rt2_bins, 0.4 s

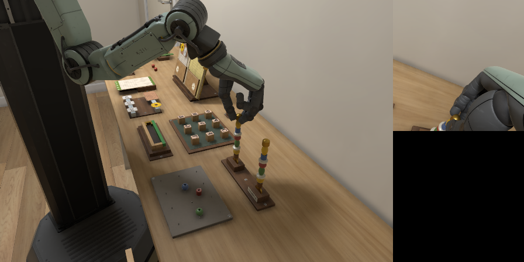R 571 270 173, 0 0 -100, 63 77 0, 5, tips 23 43 148, 27 71 151, 7 64 149, -14 50 75. Camera 979 -216 528, -64 55 -54, 65 76 0

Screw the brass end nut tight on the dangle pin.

0 128 128 128 128 128 128 230 128 115 131 132 137 130 124 134 130 128 128 128
